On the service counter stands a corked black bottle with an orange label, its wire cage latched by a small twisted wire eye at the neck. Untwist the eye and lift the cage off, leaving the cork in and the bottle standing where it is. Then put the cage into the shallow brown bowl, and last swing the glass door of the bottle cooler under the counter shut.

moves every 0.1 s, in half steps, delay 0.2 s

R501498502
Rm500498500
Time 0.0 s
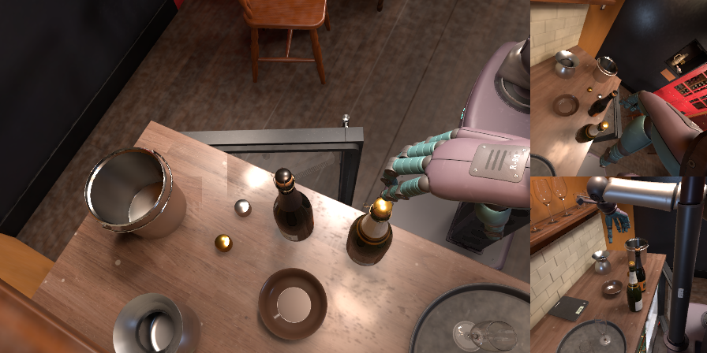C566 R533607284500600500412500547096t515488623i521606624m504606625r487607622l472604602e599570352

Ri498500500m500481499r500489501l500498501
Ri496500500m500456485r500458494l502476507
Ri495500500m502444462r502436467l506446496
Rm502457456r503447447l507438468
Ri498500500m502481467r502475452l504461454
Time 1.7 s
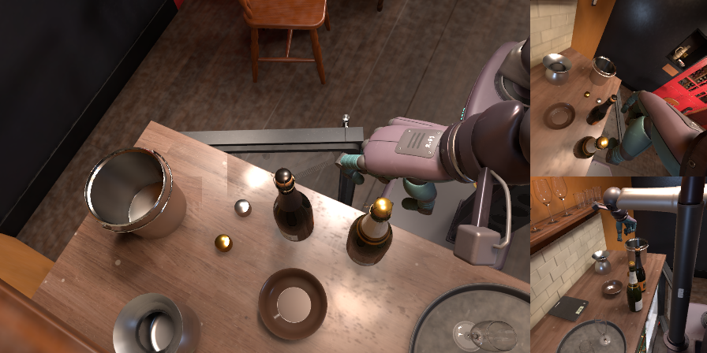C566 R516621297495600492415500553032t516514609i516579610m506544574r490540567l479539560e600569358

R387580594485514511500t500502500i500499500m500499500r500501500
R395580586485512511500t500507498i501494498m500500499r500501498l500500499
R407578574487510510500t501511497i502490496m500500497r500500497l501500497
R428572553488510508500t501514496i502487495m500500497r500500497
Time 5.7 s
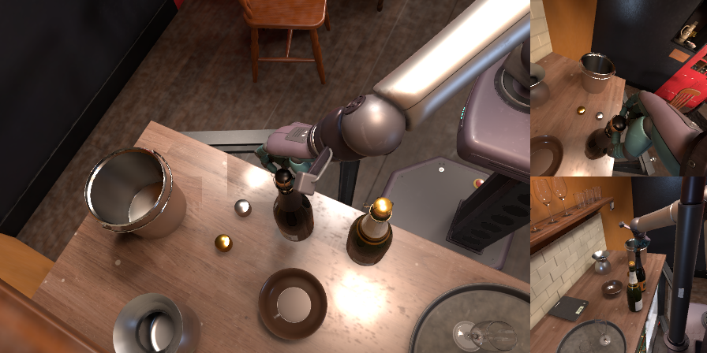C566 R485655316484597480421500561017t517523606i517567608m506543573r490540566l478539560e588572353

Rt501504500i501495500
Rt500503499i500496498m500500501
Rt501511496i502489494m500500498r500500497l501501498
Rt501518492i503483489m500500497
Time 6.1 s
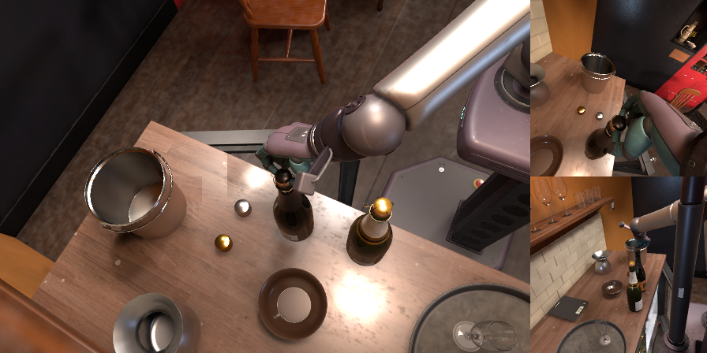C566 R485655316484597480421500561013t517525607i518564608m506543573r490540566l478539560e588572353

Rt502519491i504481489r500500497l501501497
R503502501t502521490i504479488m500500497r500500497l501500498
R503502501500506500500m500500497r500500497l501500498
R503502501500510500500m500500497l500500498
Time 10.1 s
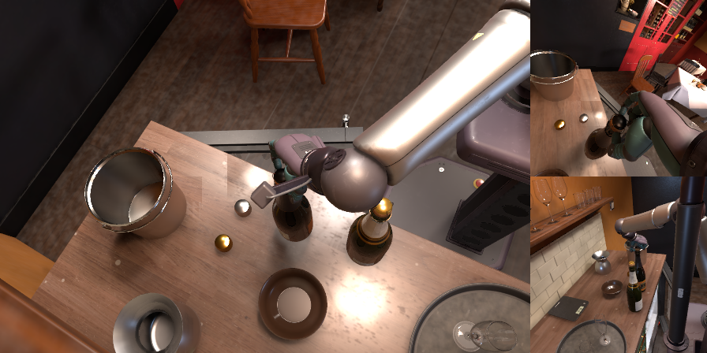C566 R485655316476597492468500595027t516518607i518576608m506544566r490542558l478541552e580578341

Rt501501499m500500505r500498505
Ri500499500m500499505r500500503l500500503
Ri500499500m500500503r500500502l500500502
Rr500500502
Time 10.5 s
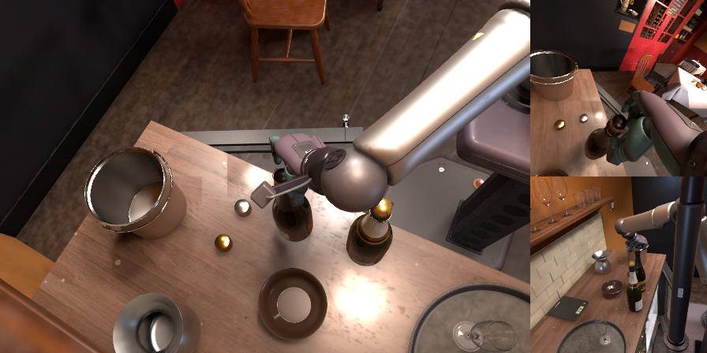C566 R485655316476597492468500595030t516516607i516579607m506544572r490541564l478539558e580578341

R503496503m500500502
R503490503m500500502l501500501
R507482506494500496500
R508474507485498492500
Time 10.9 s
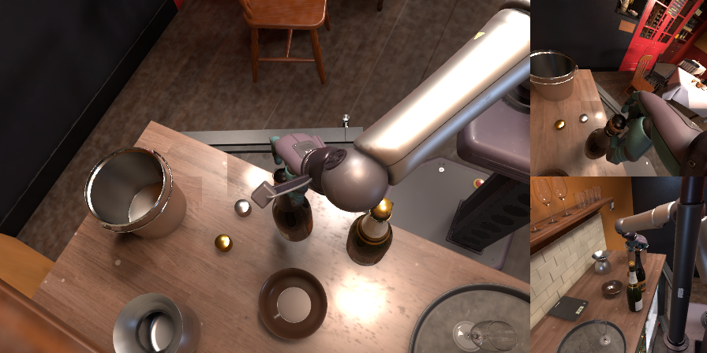C566 R485655316476597492468500595030t516516607i516578607m506543574r490541565l478539559e580578341

R509466514475494483500
R506460523464492475500m500500499
R502456532454490468500
R493458543448488464500
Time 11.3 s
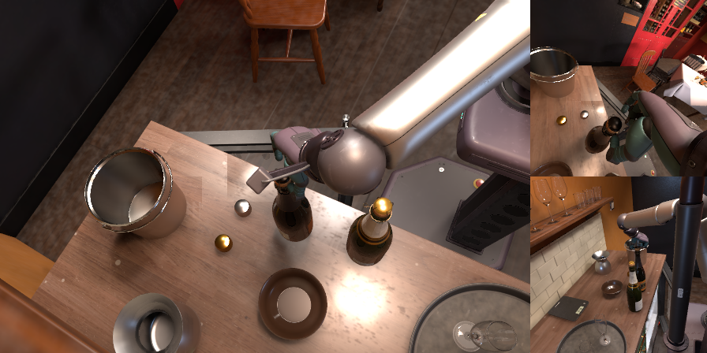C566 R486652316481597484467509594030t516516607i516578607m506543575r490541566l479539560e581577344

R482464546443486463500
R472476548441486463500
R464488545439488464500
R460502543439488464500
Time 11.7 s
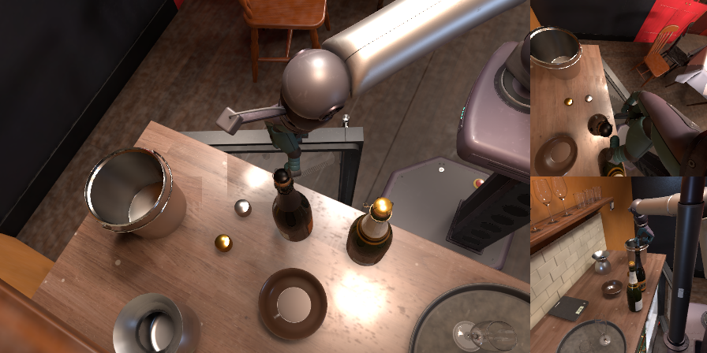C566 R485645322502589455466543583030t516516607i516578607m506543574r490541566l479539560e578575355

R459514541439488464500
R462526537437488465500
R468534535436488466500
R475538531437488468500
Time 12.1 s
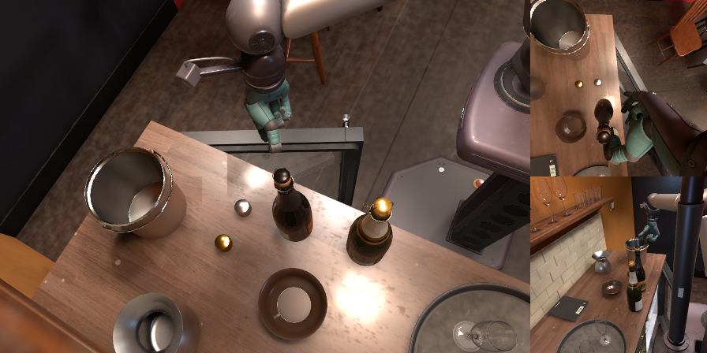C566 R480646327521568430473573563030t516516607i516578607m506543574r490541566l479539560e566580363

R482542528437488468500
R489546525437488468500
R496548520437488468500
R502550514437488468500
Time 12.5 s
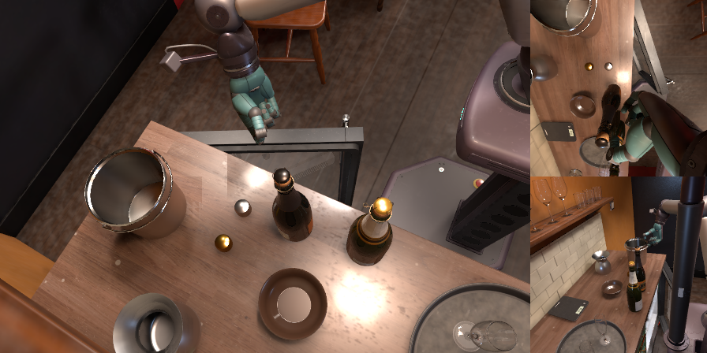C566 R476651331536537414484593533030t516516607i516578607m506543574r490541566l479539560e553590373

R507544506439488469500
R512536497445490472500
R514526491454492477500
R515516489465494481500
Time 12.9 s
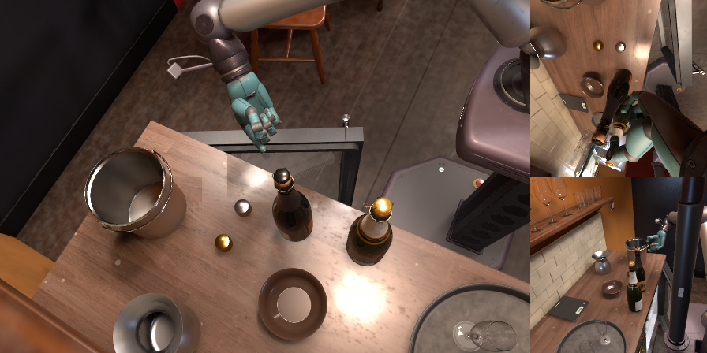C566 R477657332544501410499600501030t516516607i516578607m506543574r490541566l479539560e542602382

R513508490476494487500
hold
hold
hold
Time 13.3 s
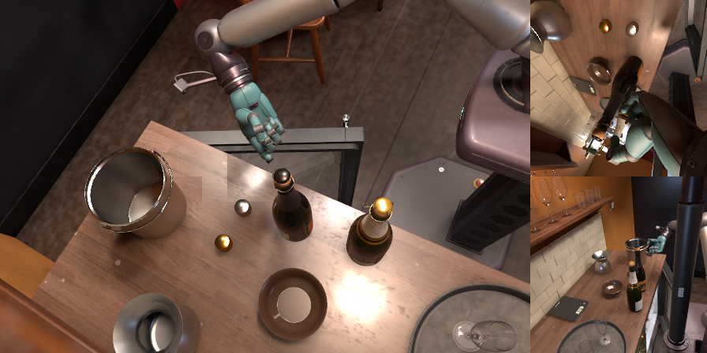C566 R478659330547483413508599485030t516516607i516578607m506543574r490541566l479539560e538608385

hold
R508500494t500505499i500494500
R513500485t501512499i501488500
R517500475i501488500
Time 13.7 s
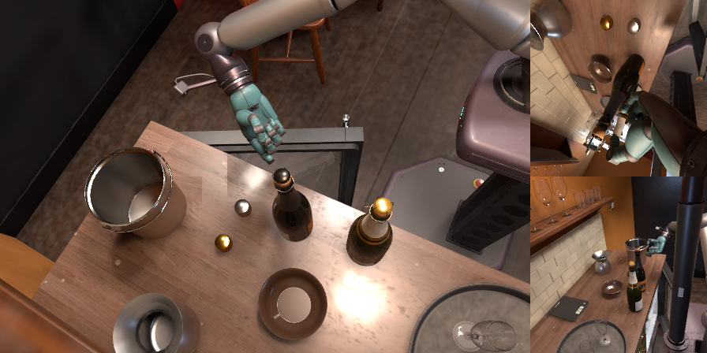C566 R479659330547483413508598485028t516516607i516577608m506543574r490541566l479539560e538609385

R521498468t501509500i501489500
R523498465t501505500i501495500
R523498465i500496500
R522500468t500500501i500499500
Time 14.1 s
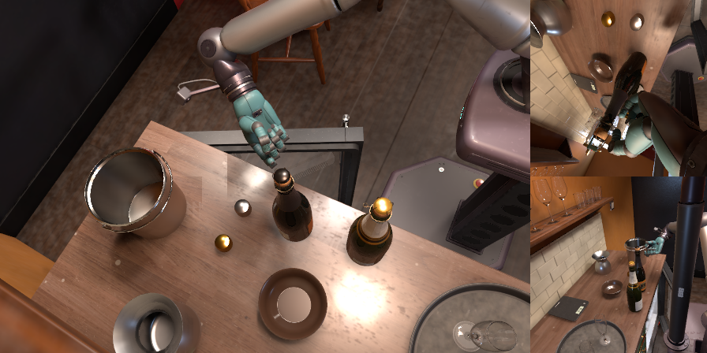C566 R481659326547482413508598485009t517529606i518563608m506543574r490541566l479539560e539607384

R520500471t500500499i501493498m500500499r500500499l500500499
R516498477t499500500i500499500m500500501r500499500l500499500
R513498485t501504498i501496498m500501500l500500499
Rt500502500i499503501m500501501l500500501
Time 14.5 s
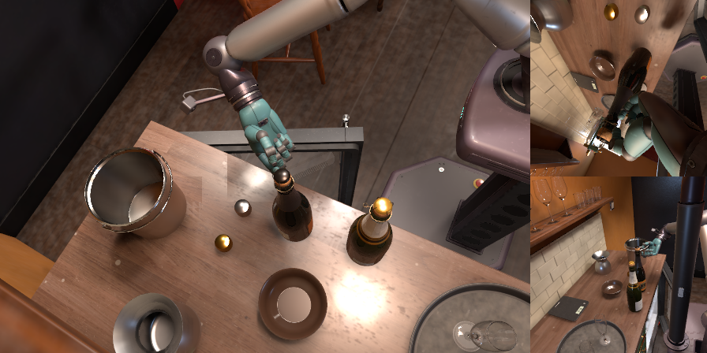C566 R483659321547483413508598485006t517530606i518559607m506543573r490541565l479539559e540604382

hold
hold
R504498500i500501500
hold
